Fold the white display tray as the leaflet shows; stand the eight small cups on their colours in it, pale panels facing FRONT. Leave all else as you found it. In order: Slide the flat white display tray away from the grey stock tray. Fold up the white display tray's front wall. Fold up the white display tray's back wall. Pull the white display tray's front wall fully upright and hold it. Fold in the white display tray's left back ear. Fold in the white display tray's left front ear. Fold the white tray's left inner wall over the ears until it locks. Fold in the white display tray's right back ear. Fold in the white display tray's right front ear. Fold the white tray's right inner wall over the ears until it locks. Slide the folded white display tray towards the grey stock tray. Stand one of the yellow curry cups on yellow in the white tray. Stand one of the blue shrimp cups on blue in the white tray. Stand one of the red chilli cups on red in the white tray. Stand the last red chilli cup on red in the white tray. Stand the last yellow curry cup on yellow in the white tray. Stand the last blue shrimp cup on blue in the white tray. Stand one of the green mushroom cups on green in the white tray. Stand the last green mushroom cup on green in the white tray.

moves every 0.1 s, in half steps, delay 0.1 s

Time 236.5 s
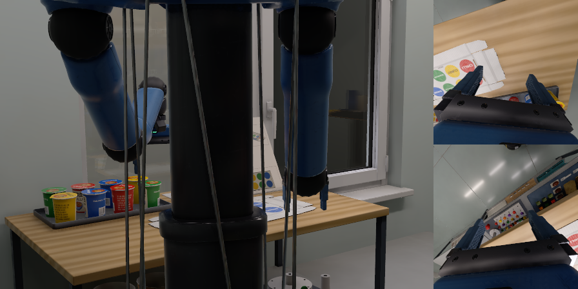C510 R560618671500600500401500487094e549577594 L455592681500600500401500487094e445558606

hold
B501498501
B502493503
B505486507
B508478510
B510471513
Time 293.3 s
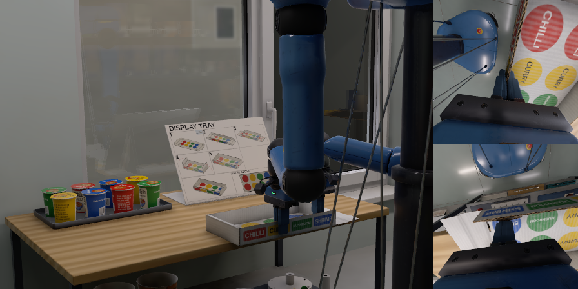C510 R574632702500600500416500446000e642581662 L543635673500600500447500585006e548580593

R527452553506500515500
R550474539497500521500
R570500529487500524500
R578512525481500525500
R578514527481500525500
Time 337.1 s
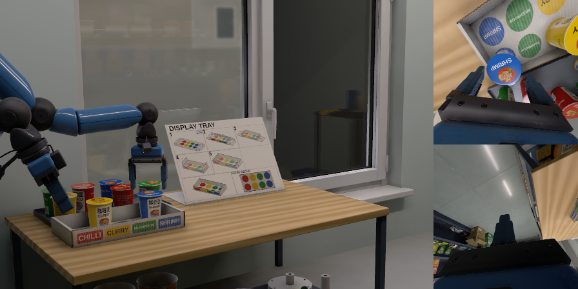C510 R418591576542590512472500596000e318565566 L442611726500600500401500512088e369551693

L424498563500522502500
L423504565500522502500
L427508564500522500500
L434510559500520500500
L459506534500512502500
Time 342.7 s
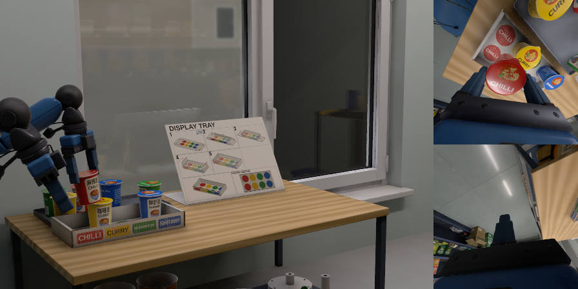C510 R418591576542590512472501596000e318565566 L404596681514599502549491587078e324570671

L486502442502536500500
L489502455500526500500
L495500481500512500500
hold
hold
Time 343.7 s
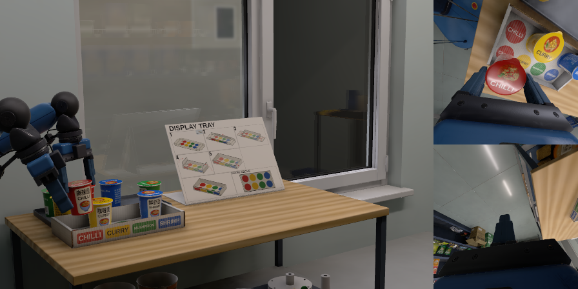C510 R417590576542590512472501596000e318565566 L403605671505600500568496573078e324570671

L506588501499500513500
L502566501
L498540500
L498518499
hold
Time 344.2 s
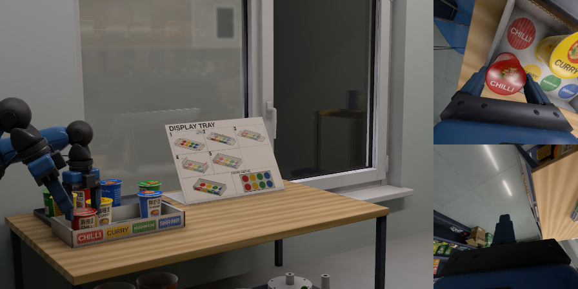C510 R417590576542590512472501596000e318565566 L404621671500600500568500573078e325570671

hold
hold
L500504500500500500510
hold
hold
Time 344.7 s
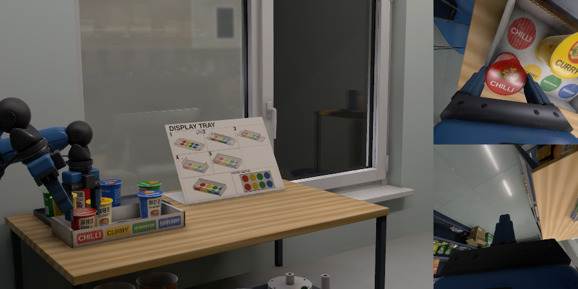C510 R417591576542590512472501596000e318565566 L404621671500600500568500573078e325570671

hold
L500502500
hold
L498492500500498500500
L497458507500492500500
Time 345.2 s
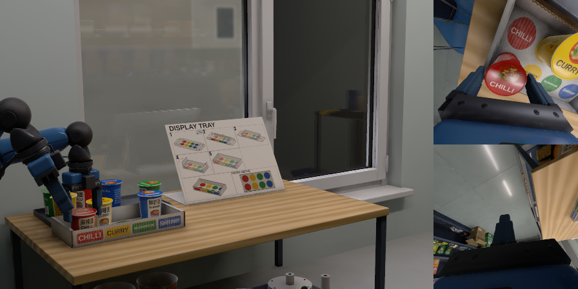C510 R418591576542590512472501596000e318565566 L404621671500600500568500573088e324570671

L496430517500484500500
L491446547500472500500
L482478580500466500500
L478494600500464500500
L478498606502462500500
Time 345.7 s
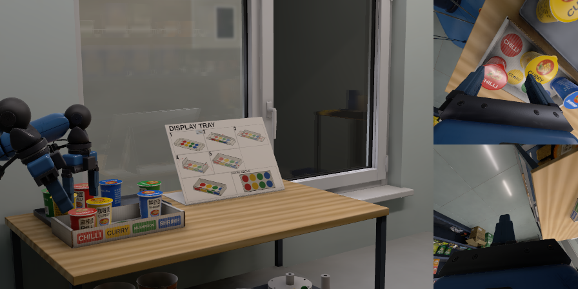C510 R418591576542590512472500596000e318565566 L401610684500600499550500587088e324570671

L478498606502462501500
L478500606500462502500
L478502606500462500500
L476502606502462500500
L476502606502462501500
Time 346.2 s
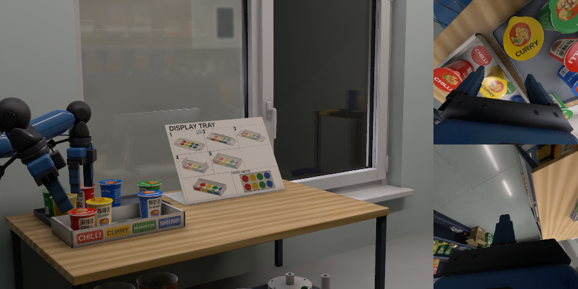C510 R418591576542590512472500596000e318565566 L395610715500600499512501599088e327570676

L478504606502462501500
L478504606502462500500
L478504606502462500500
L478504606502462501500
L478504600502464501500
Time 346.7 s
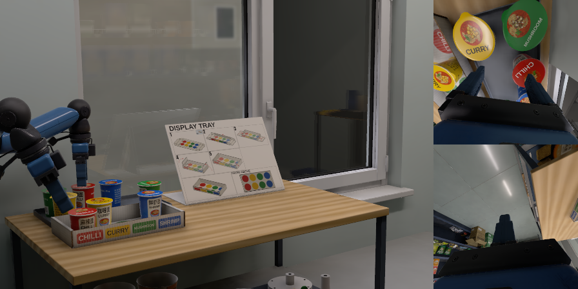C510 R418591576542590512472500596000e318565566 L389612744500600500476500597088e334567688

L486502563500478500500
hold
hold
hold
hold
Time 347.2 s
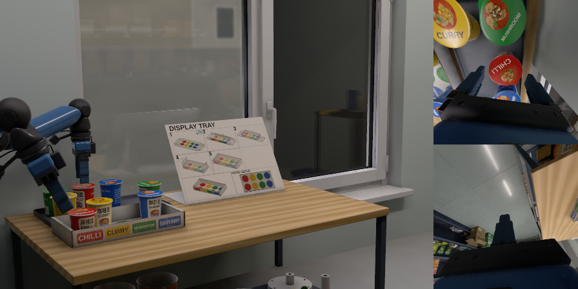C510 R418591576542590512472501596000e318565566 L387612752500600499467501594088e336566692

hold
L502502501
hold
hold
L500498498
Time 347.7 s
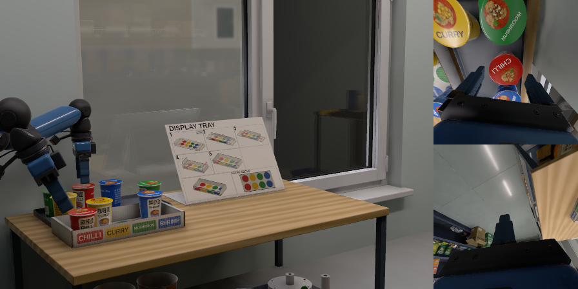C510 R418591576542590512472501596000e318565566 L387612752500600500467500594088e336566692

hold
L500502498
L500518500
L498534500
L498538500
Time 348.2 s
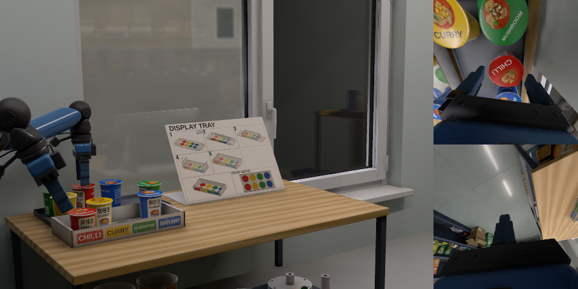C510 R418591576542590512472501596000e318565566 L387616752500600499467500594088e336566692

L500532500
L500518500
L500506500
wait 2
L500500500500500500488
hold
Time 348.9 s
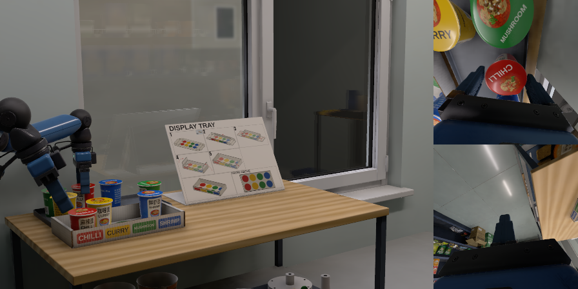C510 R418591576542590512472501596000e318565566 L387621752500600500467500594088e336566691

hold
hold
hold
hold
L500492498502498500497
L498458499504494499500
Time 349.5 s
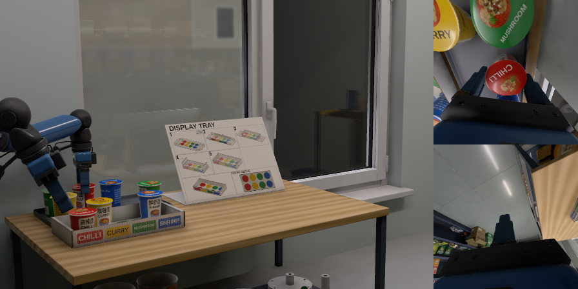C510 R418591576542590512472501596000e318565566 L387621752500600500467500594078e336566691

L497424497503490497500
L496412493506480492500
L495416487510470489500
L497432468508466490500
L500450447504466489500
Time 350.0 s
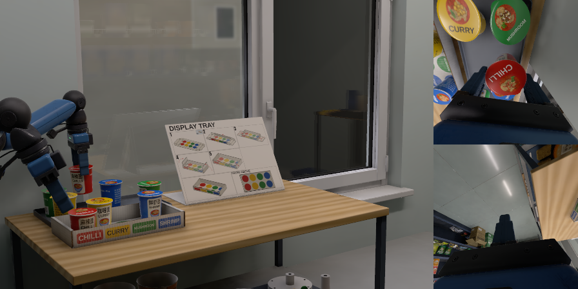C510 R418591576542590512472501596000e318565566 L386601750506600507450497586077e333568687

L504472421500464490500
L506488404498464492500
L507496398496464493500
L507500398494464491500
L507502398492464492500
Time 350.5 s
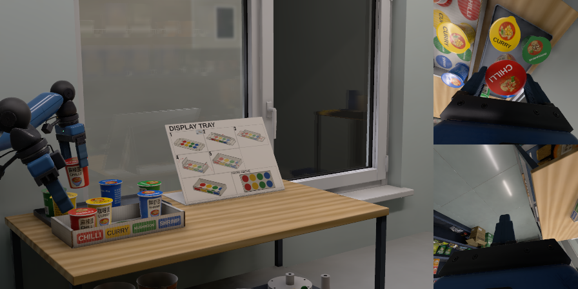C510 R418591576542590512472501596000e318565566 L387595726511599510423503564077e322570674

L507502398492466492500
L507504400490466494500
L510506401488464495500
L510506401488464495500
L509506407489468496500
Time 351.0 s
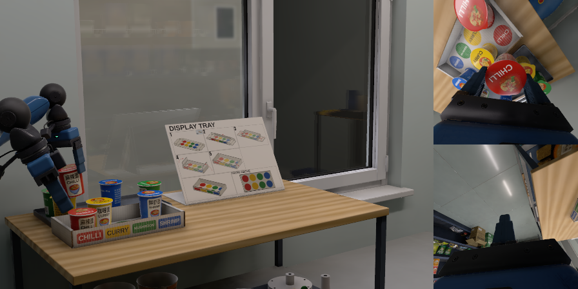C510 R418591576542590512472501596000e318565566 L389596698515599506407512534077e311570668

L505504443491480498500
L502502481
hold
hold
hold
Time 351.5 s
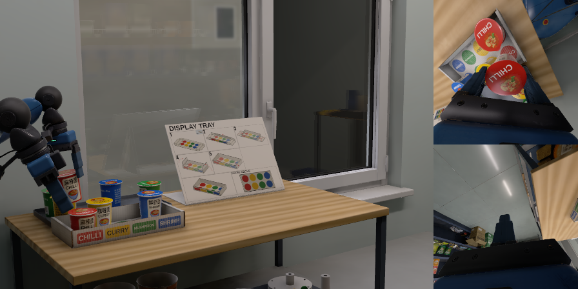C510 R418591576542590512472501596000e318565566 L390597688515599504403514522077e309570668

L508538500495500514500
L515578503494500526500
L513592503495500522500
L509588502496502511500
L502568501
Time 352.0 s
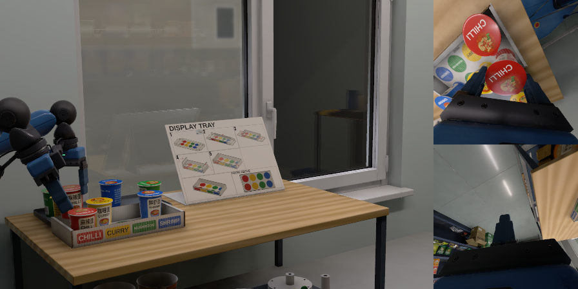C510 R418591576542590512472501596000e318565566 L392613689501600500402501522077e316570670

L498540500500500500500
L498518499
hold
hold
hold
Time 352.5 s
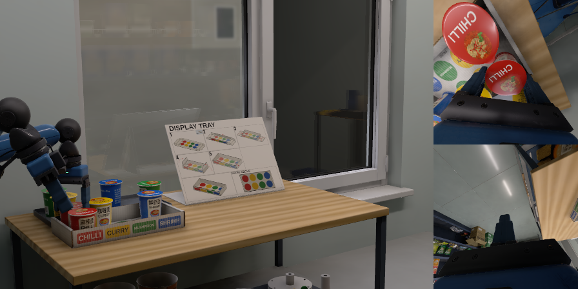C510 R417590576542590512472501596000e318565566 L392621689500600500402500522078e315570670

L500502500500500500510
hold
hold
hold
hold
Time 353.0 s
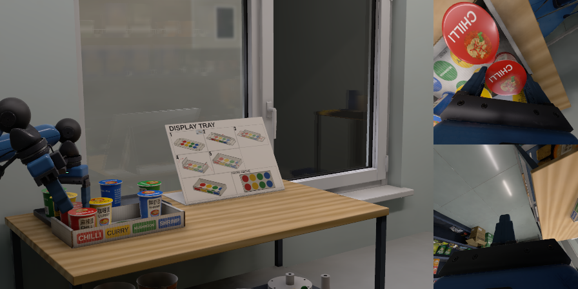C510 R417591576542590512472501596000e318565566 L392621689500600500402500522077e315570670

hold
L500492500
L499460502
L495430512
L483444541
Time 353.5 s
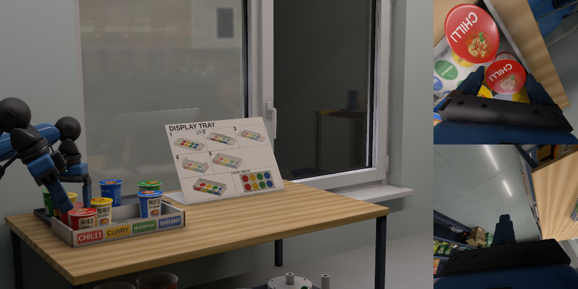C510 R418591576542590512472501596000e318565566 L392618689500600500402500522087e315570670

L469476571
L463496587500498502500
L461504589
L461510587
L463512581
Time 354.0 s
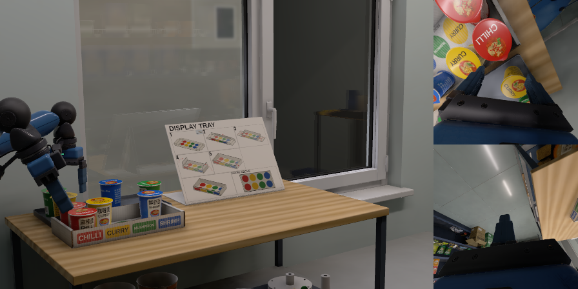C510 R418591576542590512472501596000e318565566 L384611710500600499402500521087e317570670

L477508551
hold
hold
hold
L498516500500496500500
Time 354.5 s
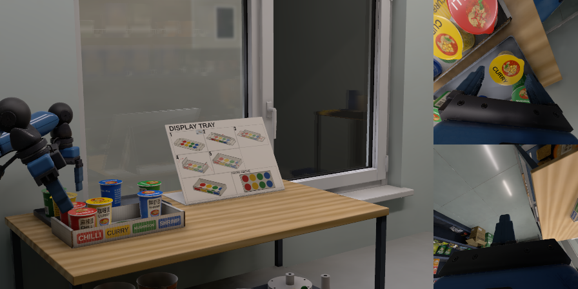C510 R418591576542590512472501596000e318565566 L380612719500600500402500521087e318570671

L498534500500494500500
L500540500500496500500
L500534500
L500520500
hold
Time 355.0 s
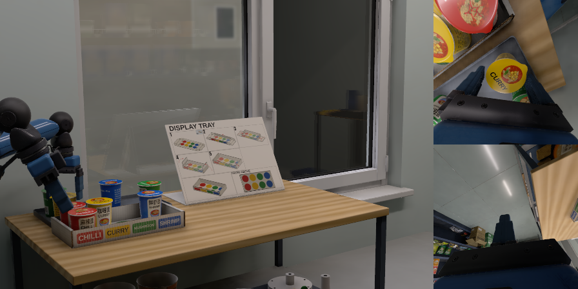C510 R418591576542590512472501596000e318565566 L380620719500600500402500518087e317570670

hold
hold
L500500500500500500489
hold
hold
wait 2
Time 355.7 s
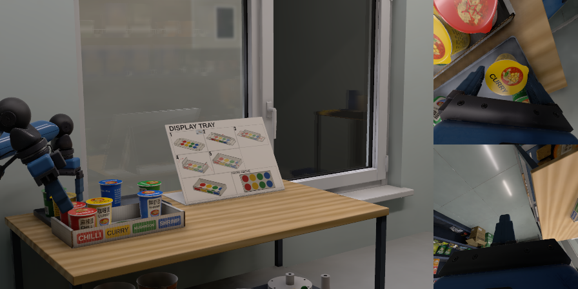C510 R418591576542590512472501596000e318565566 L380621719500600500402500519079e317570670

hold
L498480499502502500496
L497446497503508497500
L495430497505518495500
L495438497507528494500
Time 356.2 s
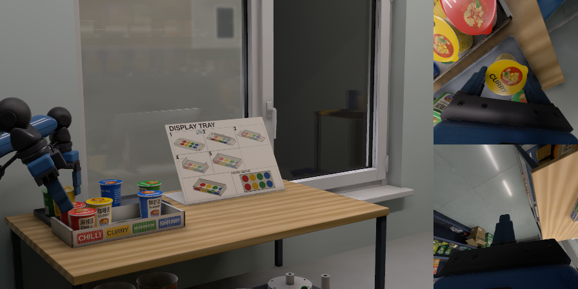C510 R418591576542590512472501596000e318565566 L379611718502600502403502525077e316570669

L495448495510532491500
L499452494510534491500
L504456489511534493500
L511462485509536494500
L520470479505536497500
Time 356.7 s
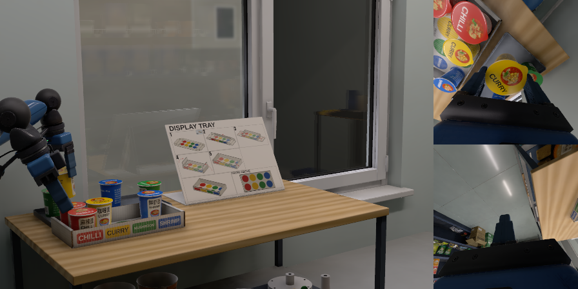C510 R418591576542590512472501596000e318565566 L380598716512599509417505556077e313570667

L529480473504536499500
L535488467502536500500
L541494466502536500500
L545498463502538501500
L545498463502538501500
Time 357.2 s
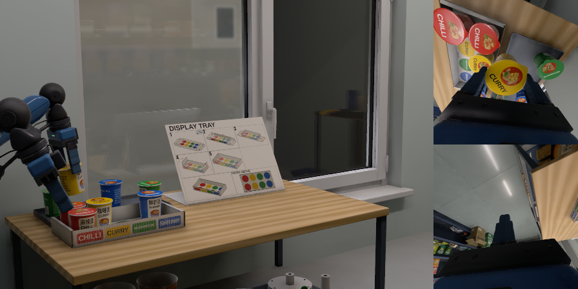C510 R418591576542590512472501596000e318565566 L390596707515599508441502581077e316570669

L547498462502536501500
L547500462501536504500
L547500462501538504500
L547500462500538502500
L547500462502536501500
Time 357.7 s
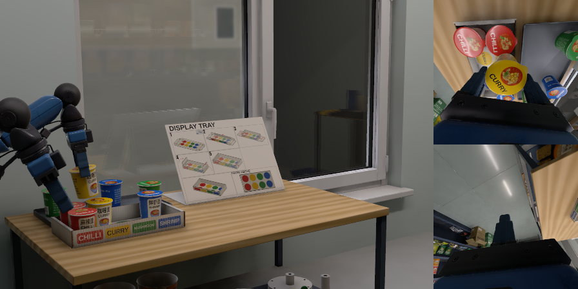C510 R418591576542590512472501596000e318565566 L403596696514599504474499596077e324570673

L547500462502536501500
L545502463501538504500
L545502463501538504500
L547502462503536503500
L549502462503536503500
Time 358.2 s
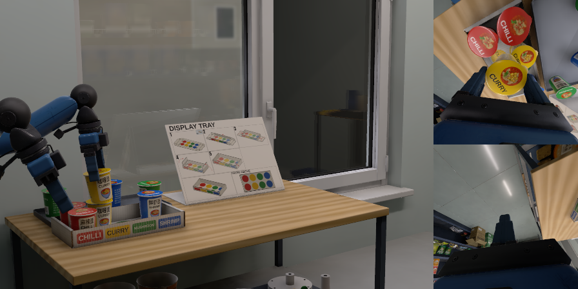C510 R418591576542590512472501596000e318565566 L415596685512599502509497600077e335569673

L536502471500528502500
L516500488500512500500
hold
hold
hold
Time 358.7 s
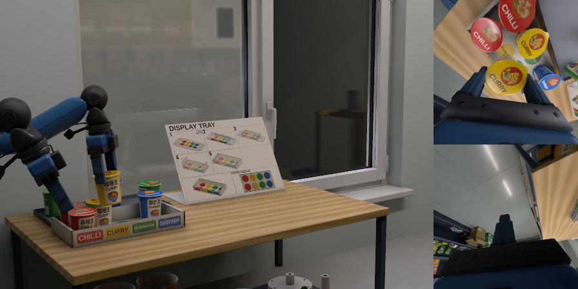C510 R418591576542590512472501596000e318565566 L420597682511599502522496598077e340568673

hold
L500500500
hold
hold
hold
L505538503497496513500
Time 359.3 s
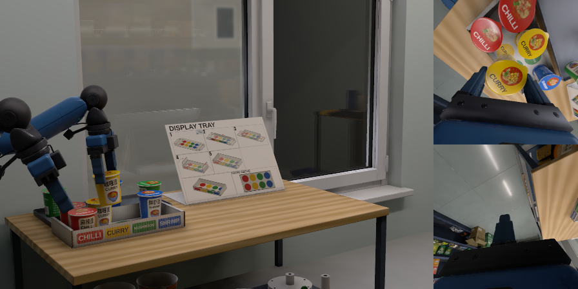C510 R418591576542590512472501596000e318565566 L420597682511599502521496598077e340568673

L511576504495490524500
L511592502498492517500
L506592499
L500570498
L496540499
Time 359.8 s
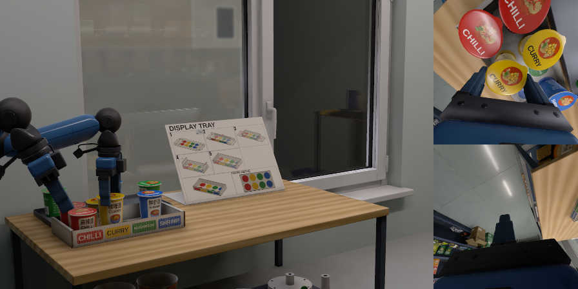C510 R418591576542590512472501596000e318565566 L422618682499600500517500599077e343567673

L498516500
L500504500
hold
hold
L500502500500500500511
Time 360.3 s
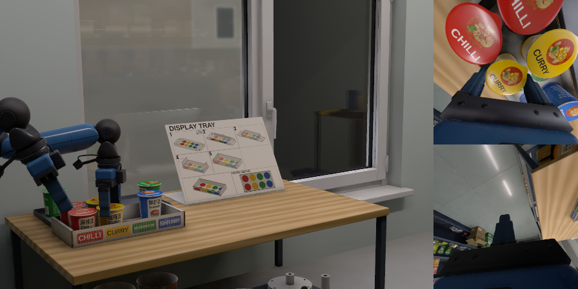C510 R417590576542590512472501596000e318565566 L422621682500600500517500599077e343567673

L500502500
hold
hold
hold
hold
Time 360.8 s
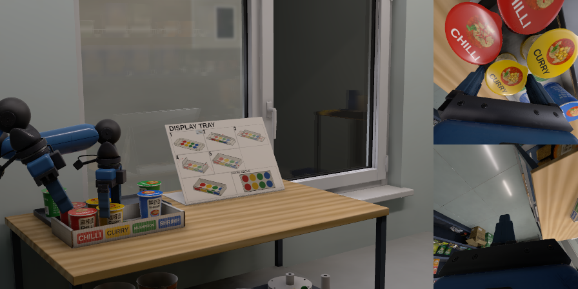C510 R418591576542590512472501596000e318565566 L422621682500600500517500599088e343567673

L500492500500498500500
L499462502500492500500
L498434509500484500500
L494446534500474500500
L489474560500468500500
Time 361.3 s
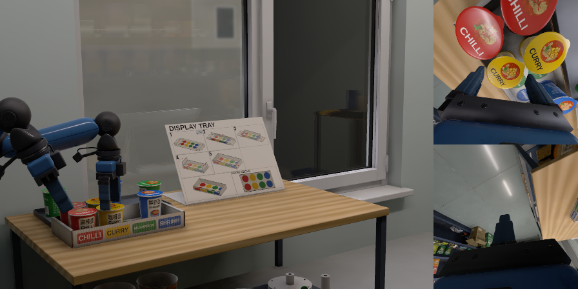C510 R418591576542590512472501596000e318565566 L421612684500600500508500600088e343567674

L487494577500464500500
L485498584500464500500
L483498586500464500500
L485500584500464502500
L485500584502464501500
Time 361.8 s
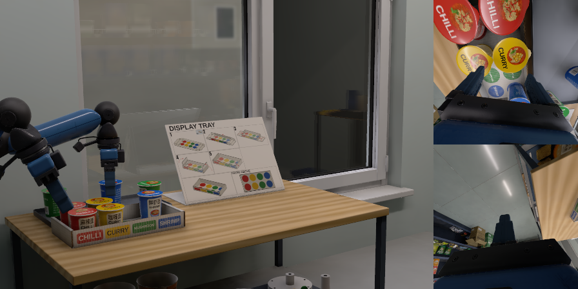C510 R418591576542590512472501596000e318565566 L418610703500600499478501597088e343566679

L485500584502464500500
L485500584500464500500
L485500584500464500500
L485500586502464500500
L483502584502466500500
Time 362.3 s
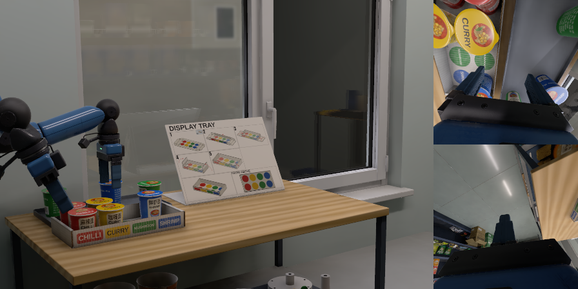C510 R418591576542590512472500596000e318565566 L414610727500600499446501584088e346564687

L485502584500466500500
L485502584500464500500
L485504584502464501500
L485504584502464501500
L485502584502464500500
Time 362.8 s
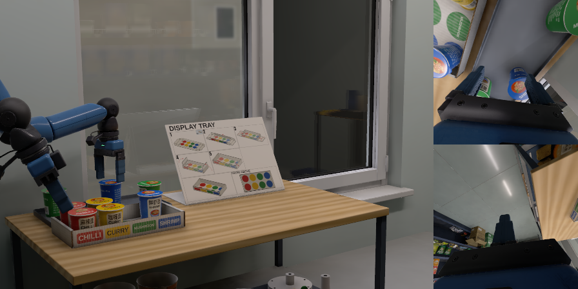C510 R418591576542590512472500596000e318565566 L410611750500600499420500561088e350560698

L485502577500466500500
L491502547500480500500
hold
hold
hold
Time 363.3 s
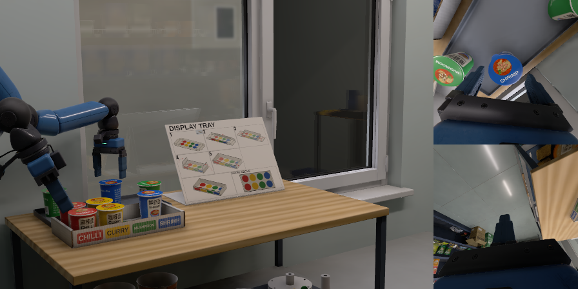C510 R418591576542590512472501596000e318565566 L408612766500600499409500541088e353555708

hold
hold
L500500500
hold
hold
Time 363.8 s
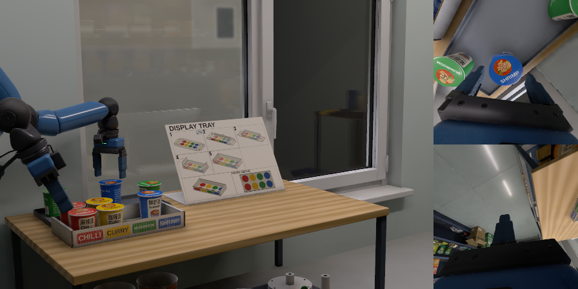C510 R418591576542590512472501596000e318565566 L408612766500600500409500541088e353555708

hold
L500516498
L500534500
L500538500
L500534500
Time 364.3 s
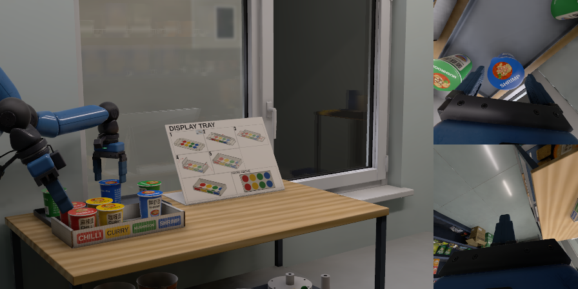C510 R418591576542590512472501596000e318565566 L408618765500600500409500541088e353555708

L500520500
hold
L500498500
hold
L500500500500500500488
